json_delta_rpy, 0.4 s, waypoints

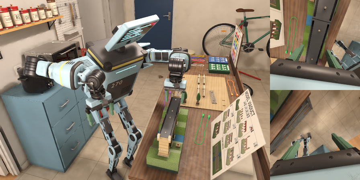R 411 -369 216, 0 0 -100, 0 -100 0, 110. L 552 15 202, 0 0 -100, -88 -48 0, 74. Base. Camera 1114 -751 788, -67 57 -48, 67 74 -5

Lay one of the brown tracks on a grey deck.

{"right": {"position": {"x": -0.4, "y": -0.1, "z": 0.0}}, "left": {"position": {"x": -38.1, "y": 57.4, "z": 33.4}, "rotation": {"roll": 0.1, "pitch": 0.1, "yaw": 0.5}, "grip": 0.43}, "base": {"forward": 0.1, "left": -0.2, "turn_left": 0.0}}
